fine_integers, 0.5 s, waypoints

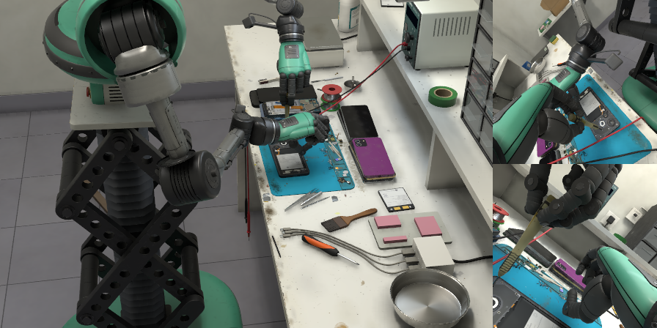R 429 51 816, 61 12 -79, 77 16 62, 16, tips 17 25 106, 17 68 107, 6 44 74, -10 41 66, -21 39 60. L 365 143 889, 1 -6 -100, 10 99 -6, 6, tips 15 -36 124, 24 -56 125, 6 -57 125, -10 -42 58, -22 -41 53. Base. Camera 75 -1509 1888, 9 81 -58, 99 -12 -1
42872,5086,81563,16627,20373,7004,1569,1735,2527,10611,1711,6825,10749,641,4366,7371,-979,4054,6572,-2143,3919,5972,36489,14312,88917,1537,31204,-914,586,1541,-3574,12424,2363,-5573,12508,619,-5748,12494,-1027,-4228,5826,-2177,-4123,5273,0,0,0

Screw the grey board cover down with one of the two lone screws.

42812,5040,81584,16554,20390,6991,1564,1737,2477,10673,1729,6829,10792,642,4370,7384,-980,4058,6586,-2130,3936,5950,36490,14305,88906,6004,30698,-1118,0,1553,-4179,12247,2284,-5155,12349,615,-5533,12413,-1031,-4188,5883,-2140,-4126,5271,-15,1,1
